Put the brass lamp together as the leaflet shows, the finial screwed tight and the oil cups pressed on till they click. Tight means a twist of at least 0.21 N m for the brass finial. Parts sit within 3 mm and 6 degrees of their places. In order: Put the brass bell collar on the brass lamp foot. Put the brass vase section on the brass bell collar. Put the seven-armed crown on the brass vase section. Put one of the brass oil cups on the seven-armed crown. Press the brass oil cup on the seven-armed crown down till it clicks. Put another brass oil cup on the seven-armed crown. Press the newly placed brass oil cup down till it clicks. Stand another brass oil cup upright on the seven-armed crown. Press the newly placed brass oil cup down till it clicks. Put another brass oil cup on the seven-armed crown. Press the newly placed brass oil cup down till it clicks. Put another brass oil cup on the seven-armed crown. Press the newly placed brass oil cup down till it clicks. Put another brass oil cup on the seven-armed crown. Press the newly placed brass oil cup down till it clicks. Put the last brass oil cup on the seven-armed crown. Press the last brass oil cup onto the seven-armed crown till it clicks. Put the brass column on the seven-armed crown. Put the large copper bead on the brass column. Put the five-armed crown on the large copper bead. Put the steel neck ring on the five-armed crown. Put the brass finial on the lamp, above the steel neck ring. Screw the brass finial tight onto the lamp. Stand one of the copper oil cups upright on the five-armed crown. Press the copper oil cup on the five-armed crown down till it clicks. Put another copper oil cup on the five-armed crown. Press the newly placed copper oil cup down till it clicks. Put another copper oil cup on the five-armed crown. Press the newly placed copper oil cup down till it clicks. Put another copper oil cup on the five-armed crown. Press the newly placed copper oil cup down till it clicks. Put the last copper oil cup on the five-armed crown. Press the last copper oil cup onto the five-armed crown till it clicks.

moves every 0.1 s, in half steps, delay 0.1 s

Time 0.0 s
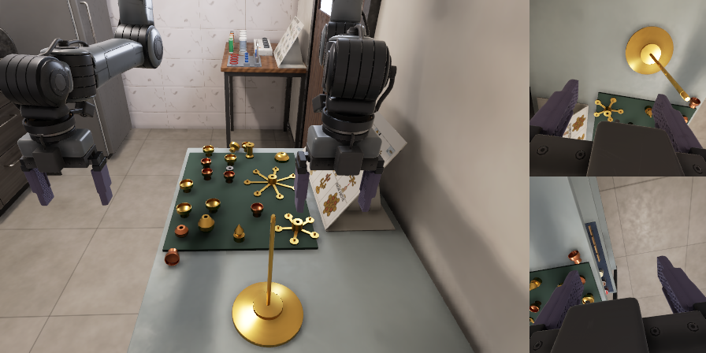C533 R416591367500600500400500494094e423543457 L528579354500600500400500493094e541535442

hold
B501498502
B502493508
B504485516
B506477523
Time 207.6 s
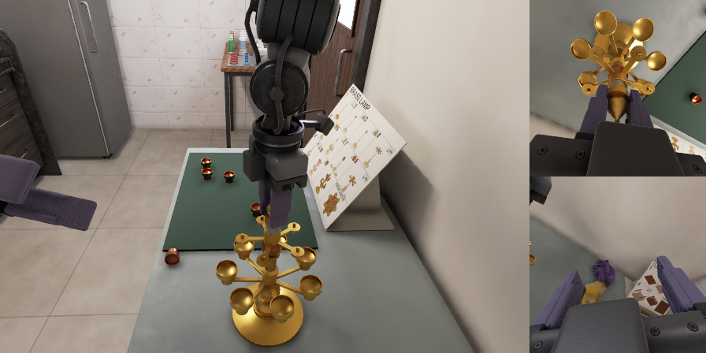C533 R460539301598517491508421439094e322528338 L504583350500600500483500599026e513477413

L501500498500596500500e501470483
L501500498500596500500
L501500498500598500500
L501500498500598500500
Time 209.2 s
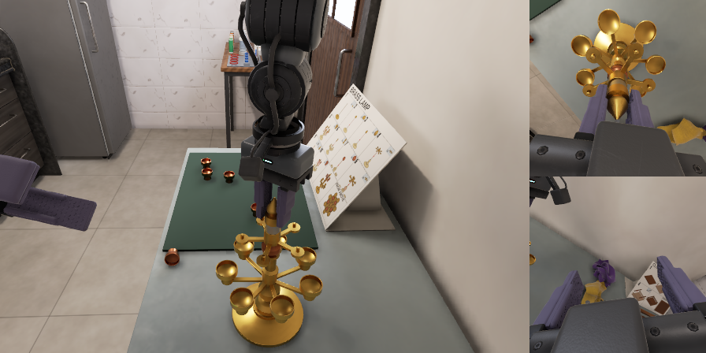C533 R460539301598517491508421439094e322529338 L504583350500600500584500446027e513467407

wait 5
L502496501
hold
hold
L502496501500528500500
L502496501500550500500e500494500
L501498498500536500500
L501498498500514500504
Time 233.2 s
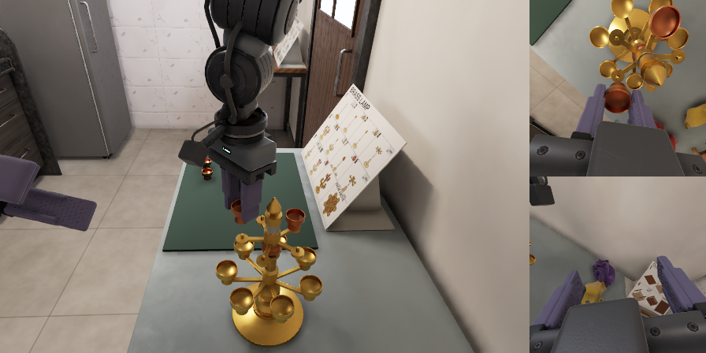C533 R460538301598517491508421439094e322529338 L491580350500600500569500428031e512478412

L500520500
L502538501
L499540502
L502534501
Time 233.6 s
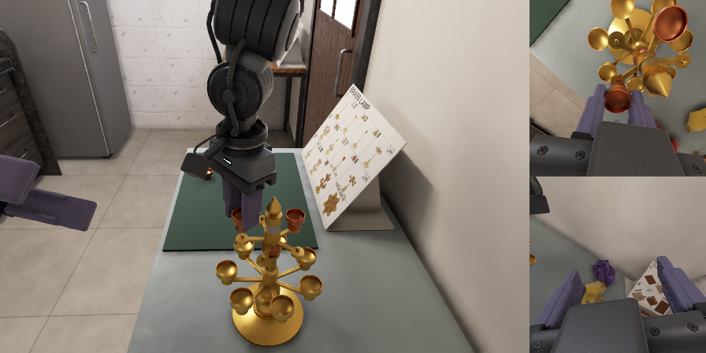C533 R460539301598517491508421439094e322529338 L492586350500600500569500428031e511482411

L502526501
L500516500
L500508500
hold
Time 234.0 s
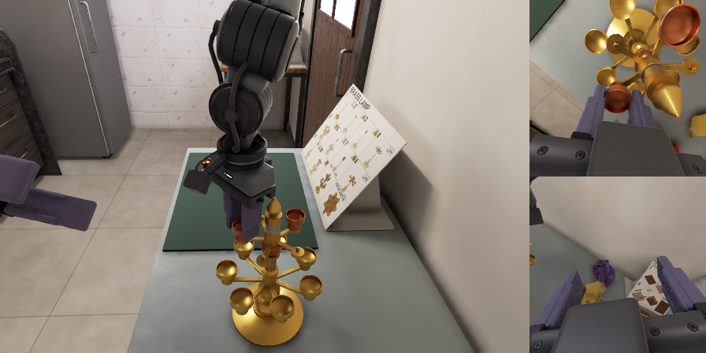C533 R460538301598517491508421439094e322528338 L492590350500600500569500428031e510484411

hold
L500502500500500500510
hold
hold
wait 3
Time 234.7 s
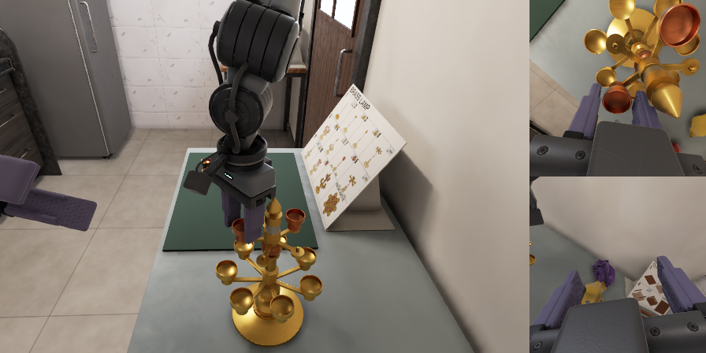C533 R460539301598517491508421439094e322529338 L492590350500600500569500428041e510484411

L499490502
L499474502
L502472501
L501484498
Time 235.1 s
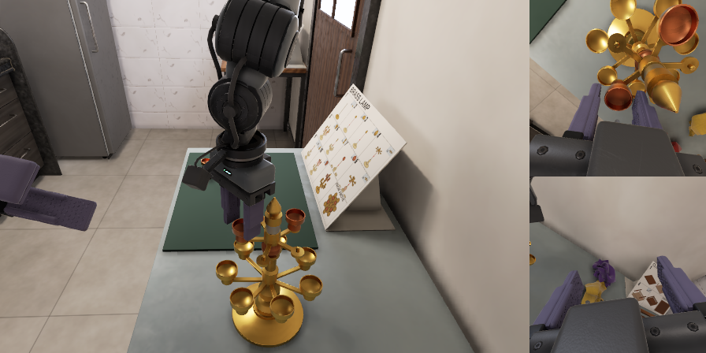C533 R460538301598517491508421439094e322529338 L492586350500600500569500428041e511482412

L499494497
hold
hold
L502500501500500500476
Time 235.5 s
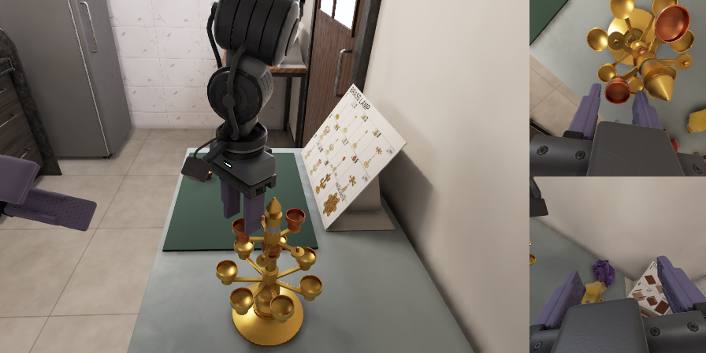C533 R460538301598517491508421439094e322529338 L492586350500600500569500428041e511481411

hold
L500500500
hold
hold
hold
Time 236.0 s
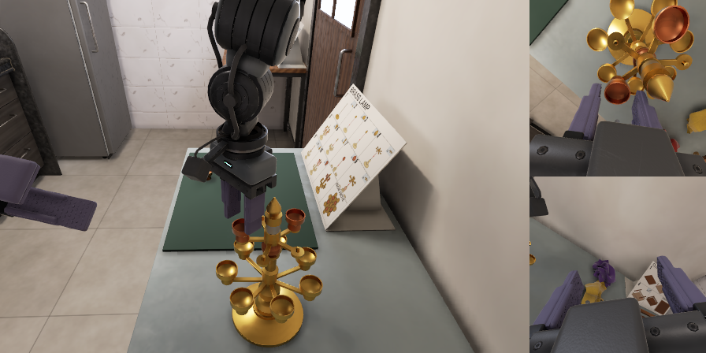C533 R460538301598517491508421439094e322529338 L492586350500600500569500428020e511481412

hold
hold
L500502500
L500512500
L499522502
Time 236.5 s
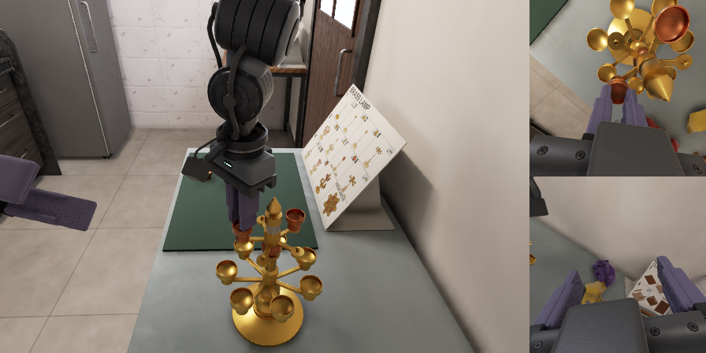C533 R460538301598517491508421439094e322529338 L492586350500600500569500428017e511482411

L499522502
L500522500
hold
hold
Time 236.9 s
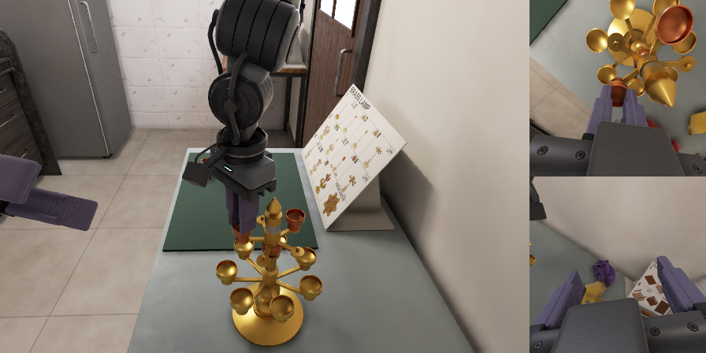C533 R460539301598517491508421439094e322528338 L492587350500600500569500428017e511482411

L499504502
L499488506501498498535
L494480526500496500500
L489480550500494500500
L483486578500490500500
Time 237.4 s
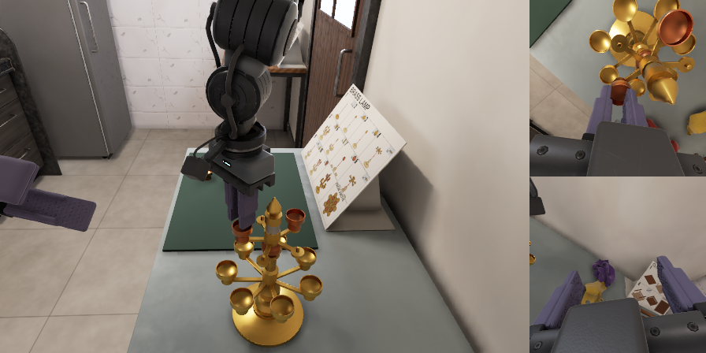C533 R460538301598517491508421439094e322529338 L491585354500600500571500429027e513481417

L479488594500488500500
L478496602500486500500
L477504604500486500500
L477514604500488500500
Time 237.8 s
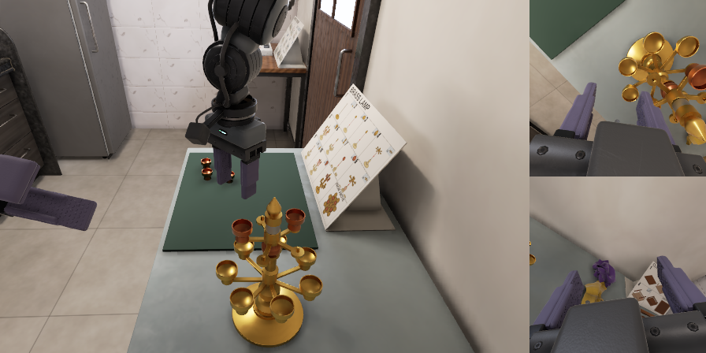C533 R460538301598517491508421439094e322529338 L486583378500600500578500437052e515480436

L480522601500488500500
L481530600502488501500
L482534598502488501500e482504589
L482538598500488500500e475502590
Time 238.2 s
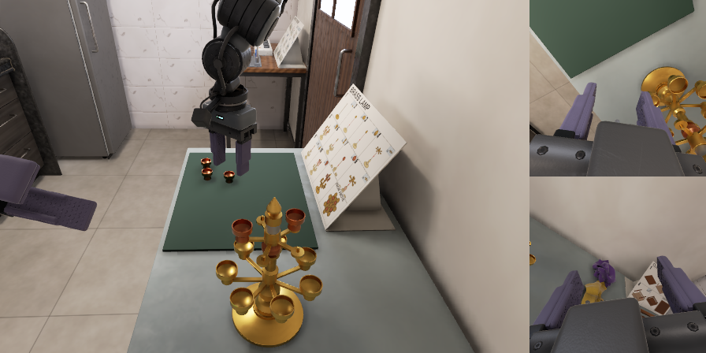C533 R460538301598517491508421439094e322529338 L482588398500600501583500444052e512482457

L483542596500488500500
L483544596500488500500
L484546594500488500500
L484548594500486500500e449504584
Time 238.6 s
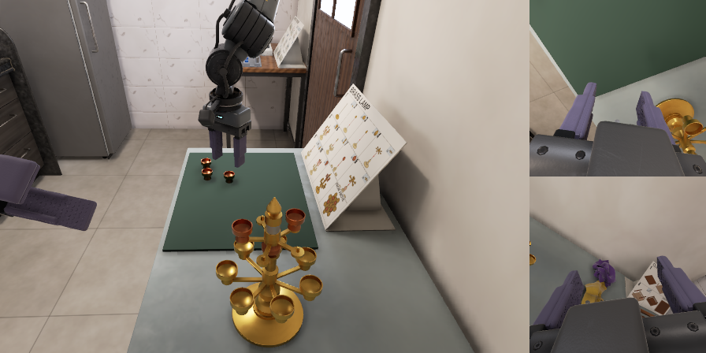C533 R460538301598517491508421439094e322529338 L478598419500600501588500452052e504482476

L485550592500486500500e448504577
L485550592500488500500e455498561
L486550591498488499500e465494545
L486554589498488499500e467500537
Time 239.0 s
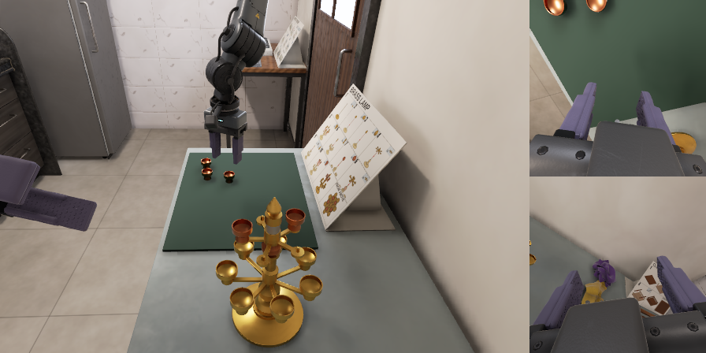C533 R460538301598517491508421439094e322529338 L475609440500600501592500461052e495482490

L488556585500488500500e467508531
L489552574500488500500e479512516
L492548558498490499500
L497538534498494499500
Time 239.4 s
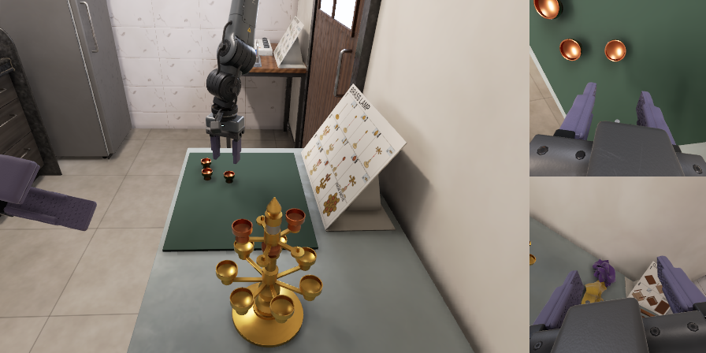C533 R460539301598517491508421439094e322529338 L472622459500600500596500471052e490485493

L499526515500496500500
L500512504
hold
hold
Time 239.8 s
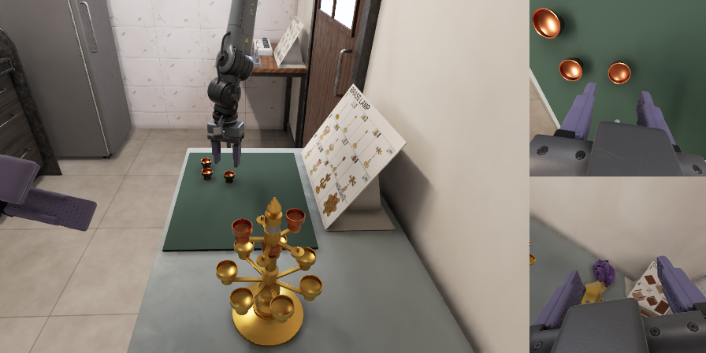C533 R460538301598517491508421439094e322529338 L472626462500600500596500472052e490488492

L501522507
L505544513
L503554512
L504552511
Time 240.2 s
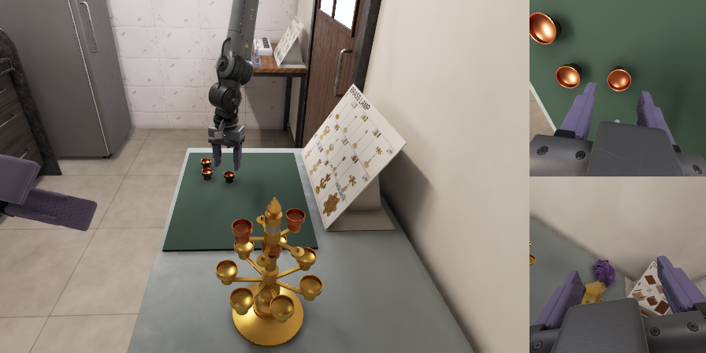C533 R460539301598517491508421439094e322529338 L473632463500600500596500472052e490493489

L502540505
L502524501
L500510500
hold
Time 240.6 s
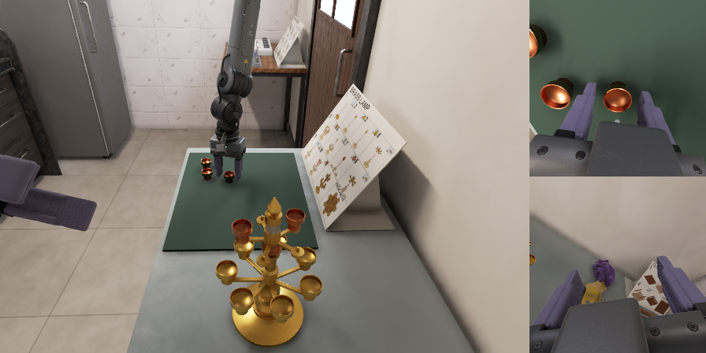C533 R460538301598517491508421439094e322529338 L473640464500600500596500472052e490498486

hold
L502500501500500500471
hold
hold
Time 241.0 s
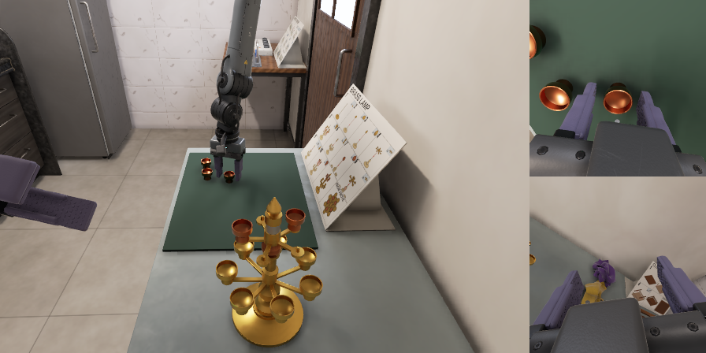C533 R460538301598517491508421439094e322529338 L473640465500600500596500472047e490498486

hold
hold
hold
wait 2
L501486494
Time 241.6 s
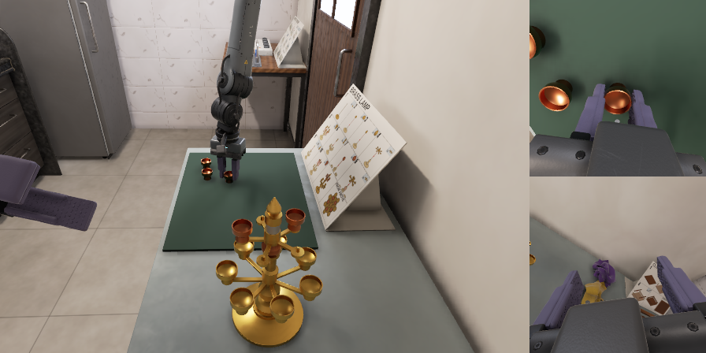C533 R460538301598517491508421439094e322529338 L473640465500600500596500472032e490498486

L503470484
L511462459
L518458431
L521454415
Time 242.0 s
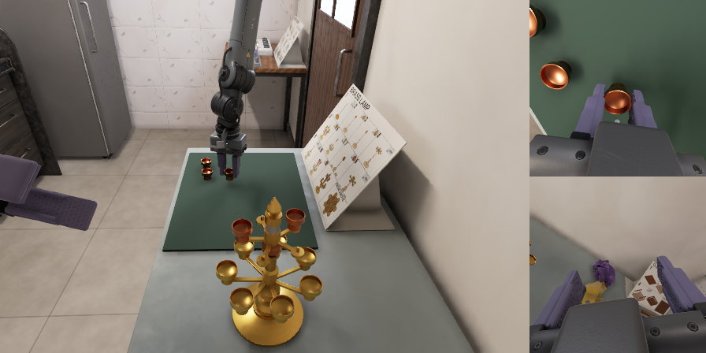C533 R460539301598517491508421439094e322529338 L475632455500600500596500472032e492494487

L523452409
L524452407
L525452406
L524450407e531496457
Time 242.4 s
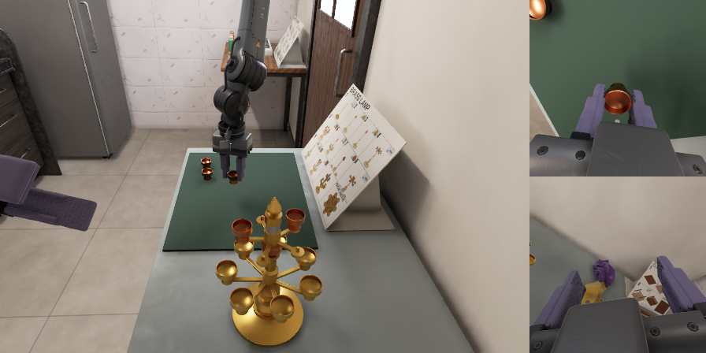C533 R460538301598517491508421439094e322529338 L481620432500600500596500472032e497492481

L524450407
L524450407
L524450407
L524448407
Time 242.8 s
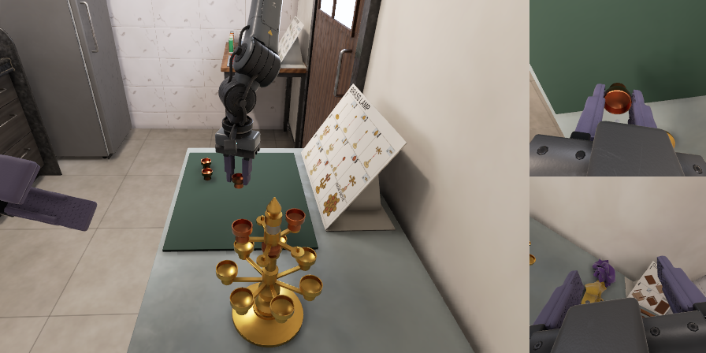C533 R460539301598517491508421439094e322528338 L486608412500600500596500472032e504492470

L526448408
L525448410
L525448410
L525446410
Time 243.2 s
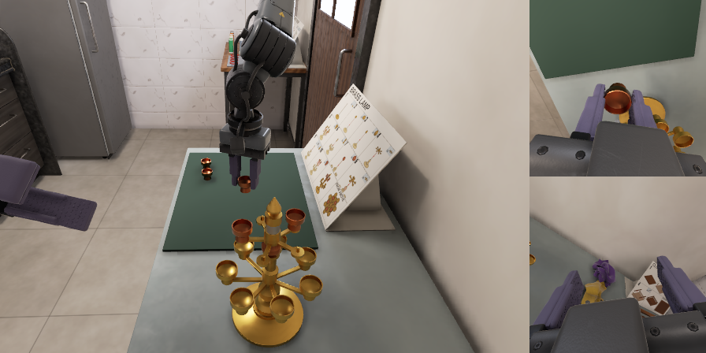C533 R460539301598517491508421439094e322528338 L491598394500600500596500472032e509491455

L525444410
L525446410
L525448410e516476424
L523454420
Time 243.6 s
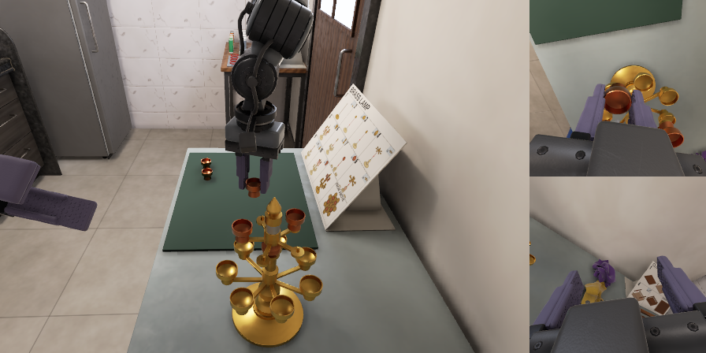C533 R460539301598517491508421439094e322529338 L497586374500600500596500472032e513487438

L521462433
L513478455
L506490474e503486475
Le503486488
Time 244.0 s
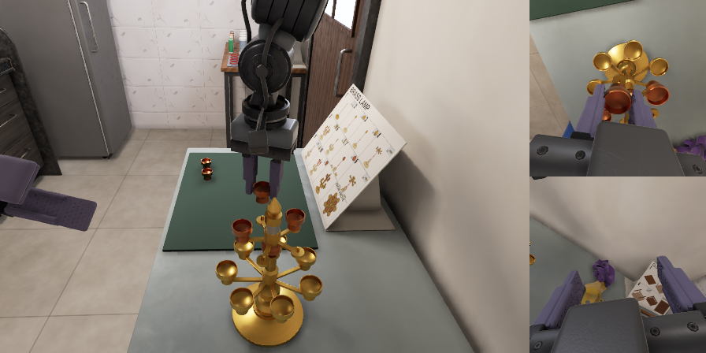C533 R460539301598517491508421439094e322529338 L500580363500600500596500472032e514484428

L503500499
hold
L500500500
L499502497
L501518498
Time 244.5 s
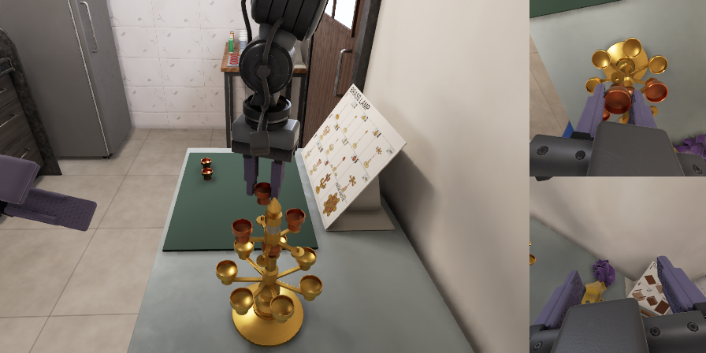C533 R460539301598517491508421439094e322529338 L500580363500600500596500472032e514483428

L500536500
L499540502
L498536499
L500526500
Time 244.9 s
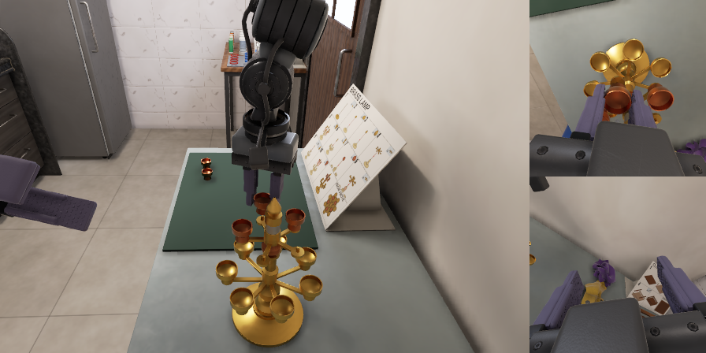C533 R460539301598517491508421439094e322529338 L500588362500600501596500472032e513487427

L500516500
hold
L500502500
hold
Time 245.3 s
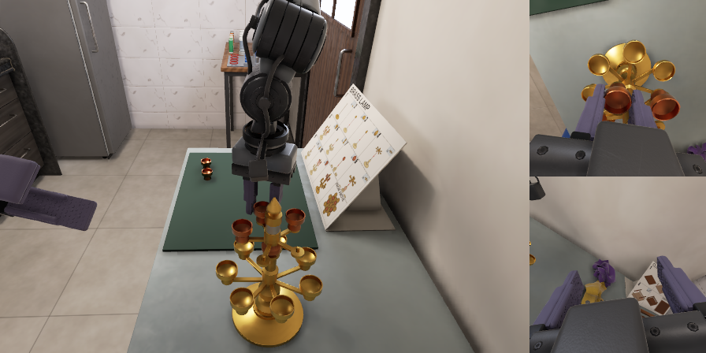C533 R460539301598517491508421439094e322529338 L500590362500600500596500472032e512488426

hold
L500504500500500500510
L500504500500500500509
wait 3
L500502500
L500490500
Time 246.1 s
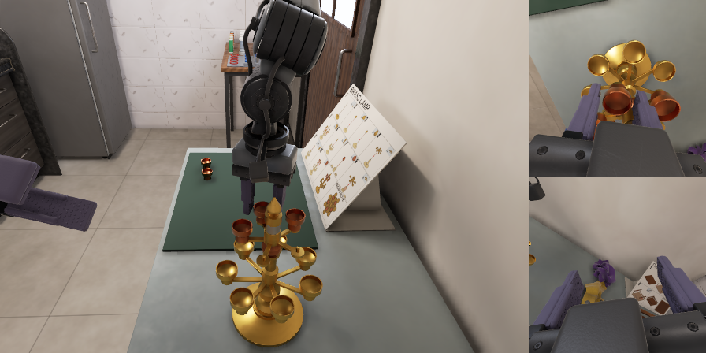C533 R460539301598517491508421439094e322529338 L500591362500600500596500472042e512488426

L500472500
L500470500
L502482501
L499494502
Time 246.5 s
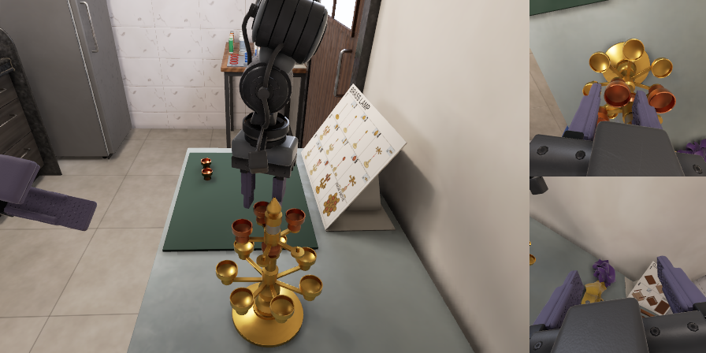C533 R460538301598517491508421439094e322529338 L500586362500600500596500472041e513486427

hold
hold
L500500500500500500476
hold
hold
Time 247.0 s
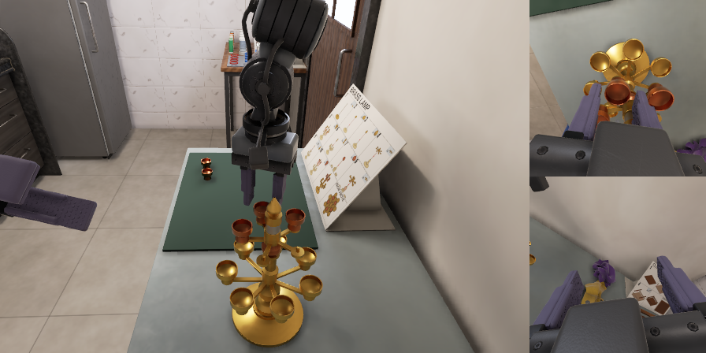C533 R460538301598517491508421439094e322529338 L500586362500600500596500472041e513486427

hold
hold
hold
L500502500
L500512500
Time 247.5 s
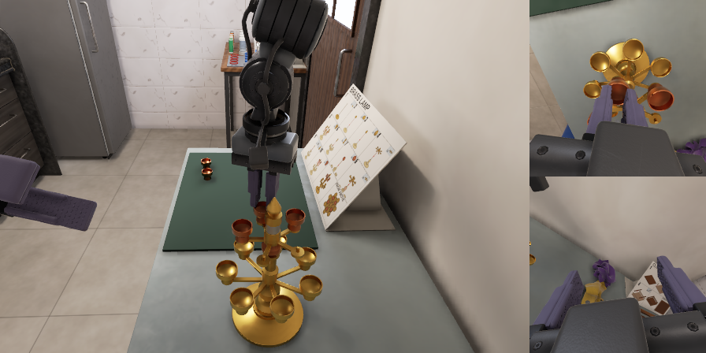C533 R460538301598517491508421439094e322529338 L500586362500600500596500472017e513486427

L500520500
L500520500
L500522500
hold
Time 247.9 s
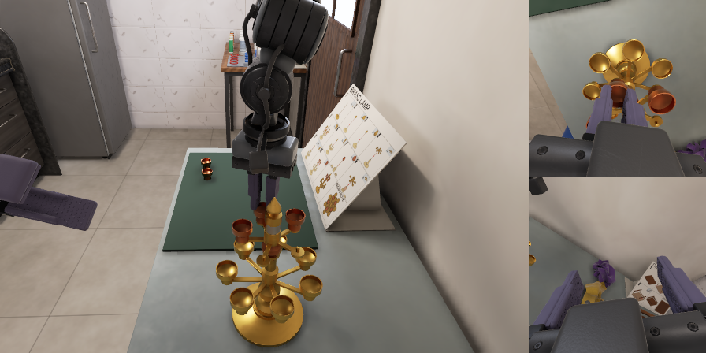C533 R460538301598517491508421439094e322528338 L500587362500600500596500472017e513487427

hold
L500504500
L498488504500500500535
L488480521
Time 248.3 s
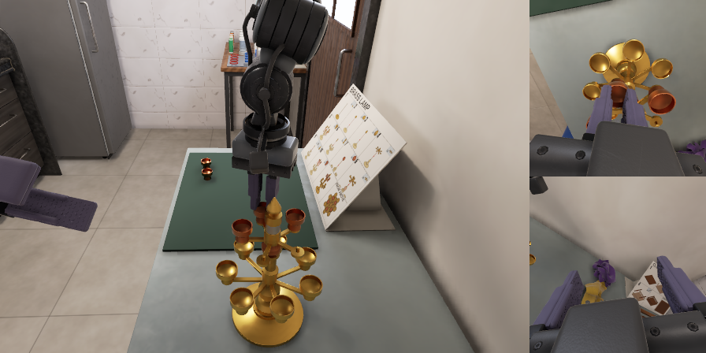C533 R460539301598517491508421439094e322529338 L500586363500600500596500472017e513486427

L476482542
L462492566
L452498581
L451508589
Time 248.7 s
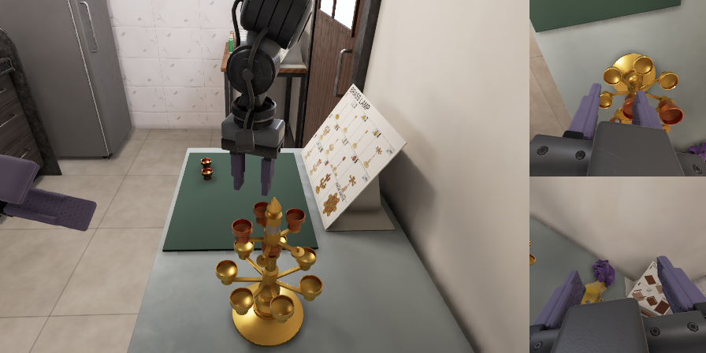C533 R460538301598517491508421439094e322529338 L491584379500600500596500472052e514485440

L453520589
L457528590
L460532589
L460538589
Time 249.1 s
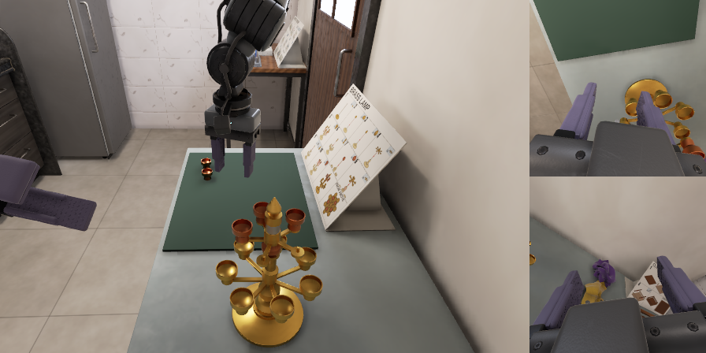C533 R460538301598517491508421439094e322529338 L482590396500600500596500472052e510488457

L460540587e474502572
L461542586
L463542587
L463544587
